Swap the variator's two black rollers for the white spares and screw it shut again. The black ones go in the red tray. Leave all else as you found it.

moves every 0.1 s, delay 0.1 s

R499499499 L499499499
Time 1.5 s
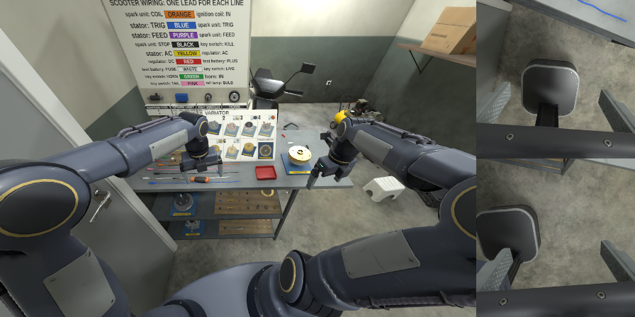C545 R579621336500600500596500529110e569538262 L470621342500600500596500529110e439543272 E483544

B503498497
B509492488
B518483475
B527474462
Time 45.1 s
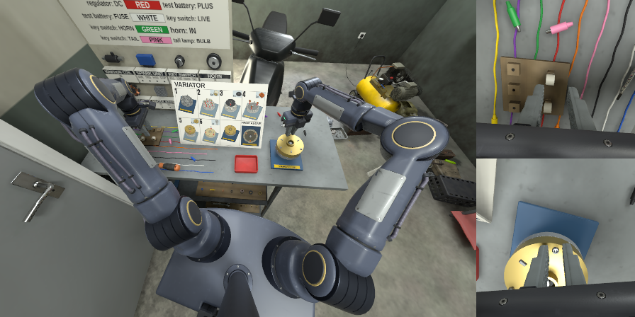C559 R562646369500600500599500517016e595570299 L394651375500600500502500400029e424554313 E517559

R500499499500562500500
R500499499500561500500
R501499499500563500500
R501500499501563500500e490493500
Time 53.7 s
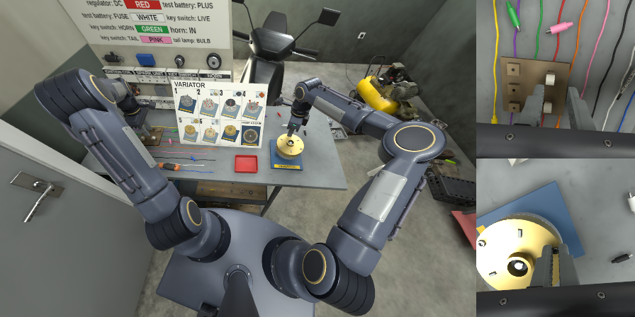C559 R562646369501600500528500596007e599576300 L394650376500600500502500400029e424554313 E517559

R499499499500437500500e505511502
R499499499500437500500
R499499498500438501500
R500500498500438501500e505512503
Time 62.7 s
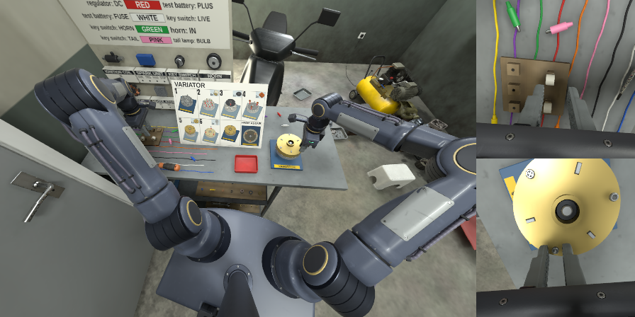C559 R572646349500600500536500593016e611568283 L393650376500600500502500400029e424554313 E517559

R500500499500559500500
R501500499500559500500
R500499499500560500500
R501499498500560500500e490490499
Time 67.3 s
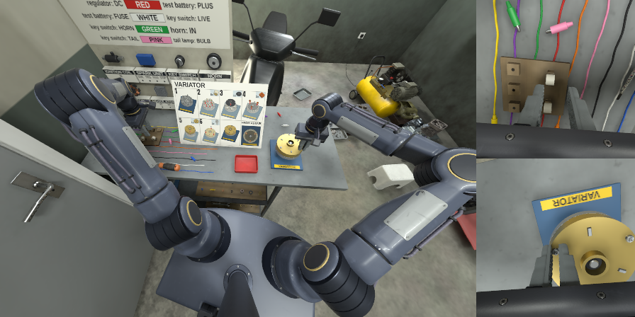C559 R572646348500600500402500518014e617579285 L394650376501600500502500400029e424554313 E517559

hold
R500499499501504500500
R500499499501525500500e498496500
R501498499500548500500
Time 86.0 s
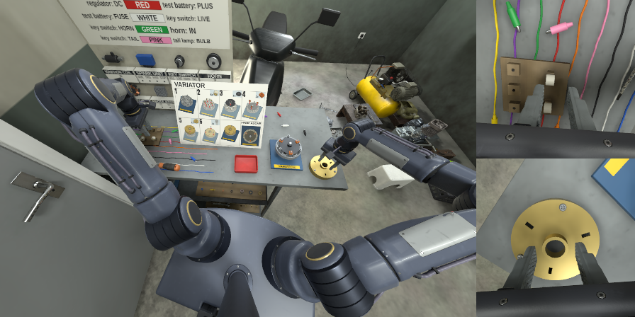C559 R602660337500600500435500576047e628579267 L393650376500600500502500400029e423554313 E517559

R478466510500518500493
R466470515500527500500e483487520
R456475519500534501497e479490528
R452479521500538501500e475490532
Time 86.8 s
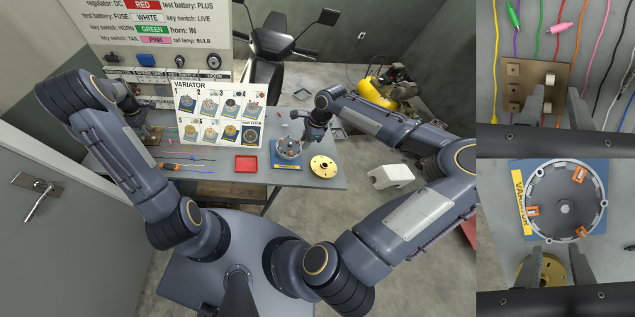C559 R573640351500600500509500600032e611568283 L394650376500600500502500400029e424554313 E517559

R472494512500523500500
R482496508501515500500
R492498503501508501500
hold
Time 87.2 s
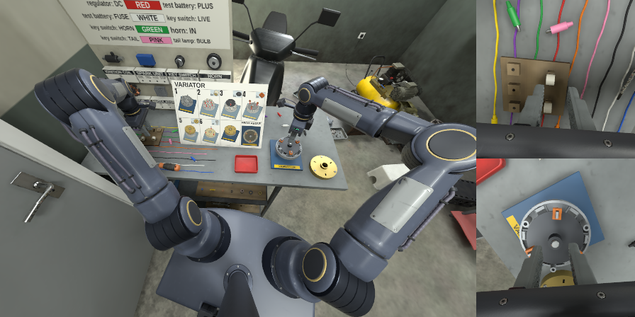C559 R560638357501600500544500590032e602567291 L394651375500600500502500400029e424554313 E517559

hold
hold
hold
R503507497
R506515496
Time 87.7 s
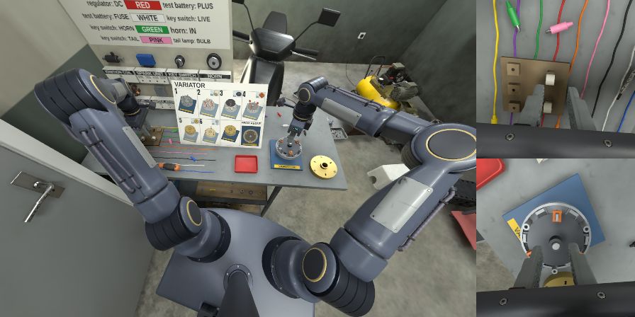C559 R559638357500600500545500589032e602567291 L394651375501600500502500400029e424554313 E517559

R506520496
R504518498
R502517498
R501514498
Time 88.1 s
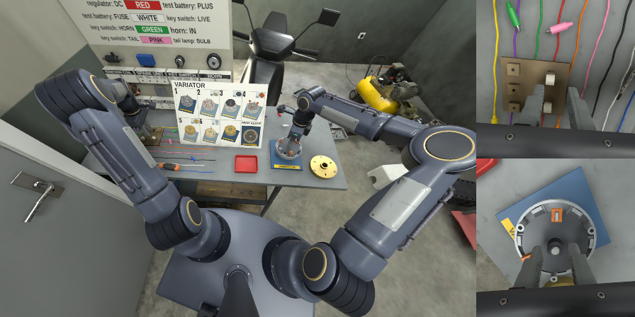C559 R561645356500600500545500589032e604569292 L393651376500600500502500400029e424554313 E517559

R500508499
hold
hold
R501499498500500500494
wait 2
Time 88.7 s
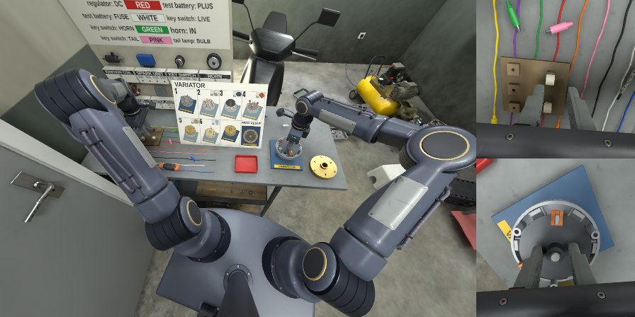C559 R561649356500600500545500589032e604571293 L394651375500600500502500400029e424554313 E517559

hold
R500499499500500500494
hold
R500499499500500500494
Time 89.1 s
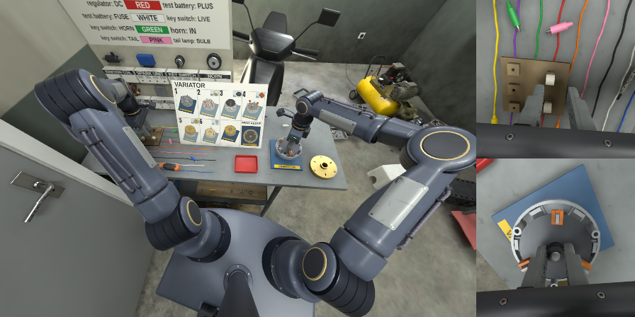C559 R561649356500600500545500589020e604571293 L394651375500600500502500400029e424554313 E517559

hold
hold
hold
R501495499
R501490499e501500499
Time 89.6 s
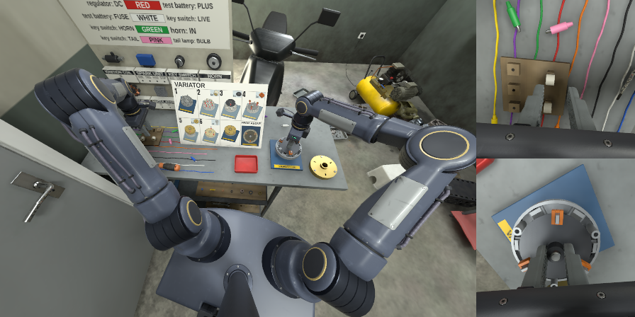C559 R561649356500600500545500589020e604571293 L393651375500600500502500400029e424554313 E517559

R501486499
R500486499
R501484499
R501485499
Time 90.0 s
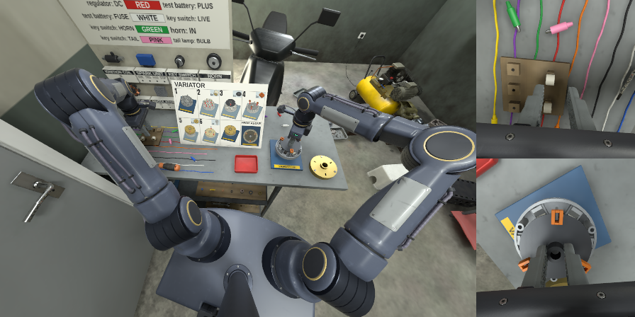C559 R561645356500600500545500589020e604569292 L393651375500600500502500400029e424554313 E517559

R503485500
R506487500
R510489502
R514492503
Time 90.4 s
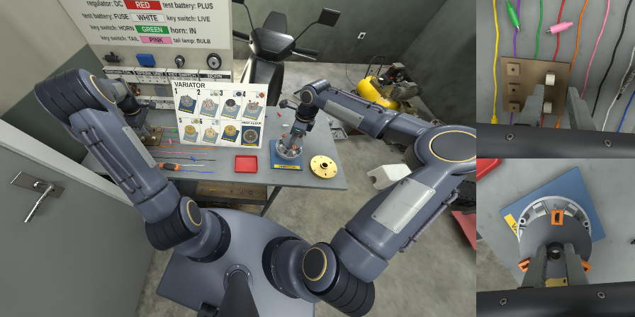C559 R562639356500600500545500589020e603567290 L394651375500600500502500400029e424554313 E517559

R519496505
R522500506
R525503507
R526504507
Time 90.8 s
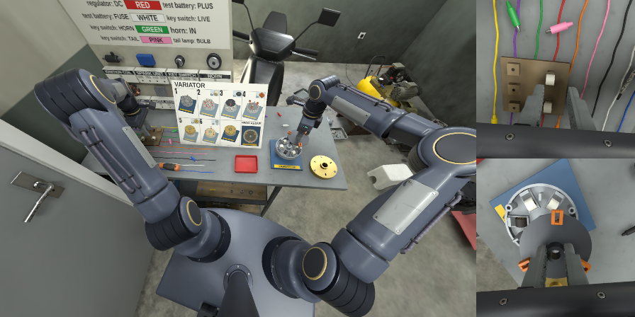C559 R569637358500600500545500589020e605568289 L393651375500600500502500400029e424554313 E517559

R526505507e508511501
R526505507
R526507507
R525508507
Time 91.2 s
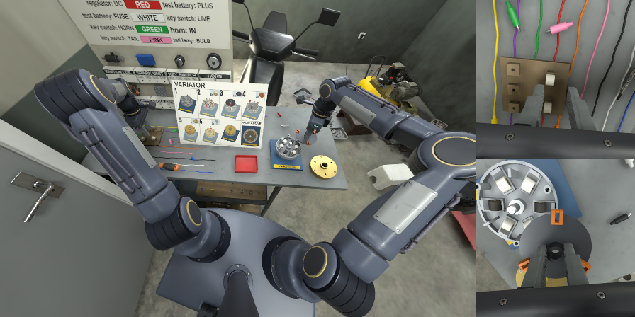C559 R579639362499600500545500589020e608571289 L393650375501600500502500400029e424554313 E517559

R524511506
R523512506
R521514506
R520516505
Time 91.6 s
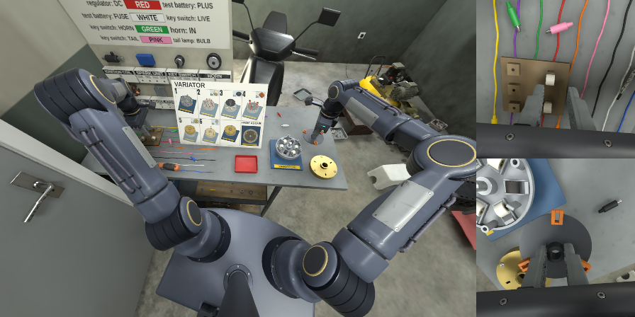C559 R589644365500600500545500589020e610575290 L393650375500600500502500400029e424554313 E517559

R520519505
R517519505
R514519504
R512518503
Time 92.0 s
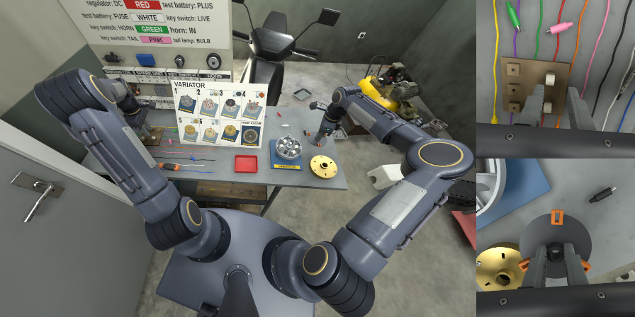C559 R598652368500600500545500589020e612580292 L393650375500600500502500400029e423554313 E517559

R510515501
R507512501e503511503
R504509500e503510502
R502508500
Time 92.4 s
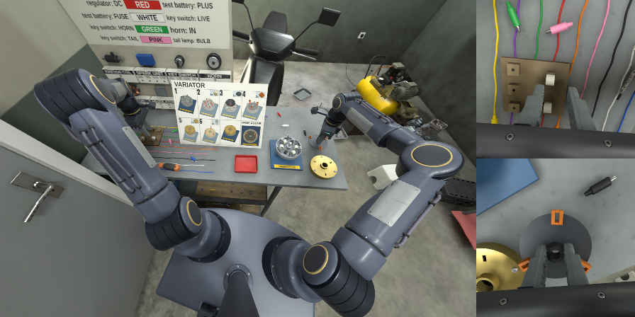C559 R602659369500600500545500589020e613585293 L393650375500600500502500400029e423554313 E517559

R502508499
R502508500
R502508499
R502508499
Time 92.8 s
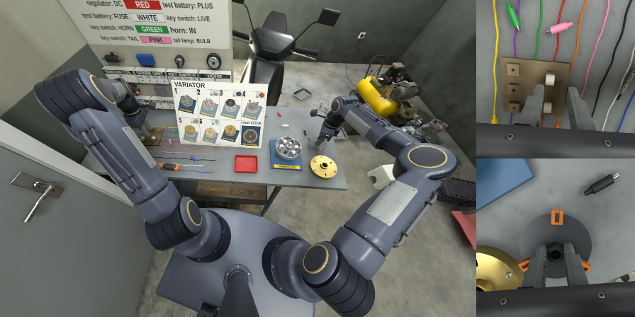C559 R603663369500600500545500589020e614587294 L393650375500600500502500400029e423554313 E517559

R501508499
R500507499
R500506499
R500506499500500500514
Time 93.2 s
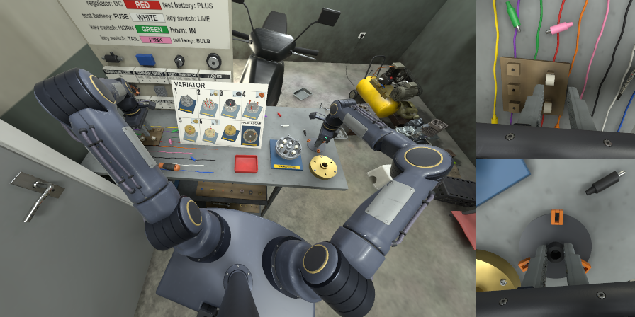C559 R603667370500600500545500589020e614589294 L393650375500600500502500400029e423554313 E517559

R500504499
hold
hold
hold
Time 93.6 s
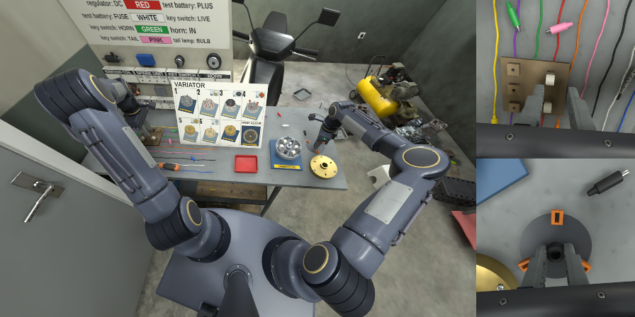C559 R603669370500600500545500589027e614590294 L393650375500600500502500400029e424554313 E517559

hold
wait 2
R500491499
R500482499501500500494
R495471497
